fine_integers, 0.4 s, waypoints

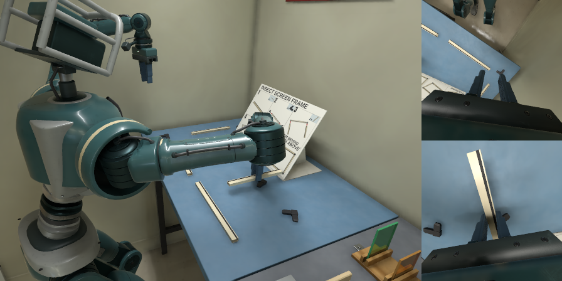R 520 -247 898, -1 -1 -100, 34 94 -1, 19. L 386 229 1182, 1 0 -100, 0 100 0, 31. Base. Camera -167 -732 1436, 62 65 -44, 73 -68 1
51989,-24704,89782,-5429,-30896,150,1931,38600,22919,118157,-12,31341,-48,3085,0,0,0

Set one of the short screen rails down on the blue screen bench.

55044,-8874,89308,-5420,-30892,113,0,38598,22912,118173,-15,31332,-57,3085,6,1,1
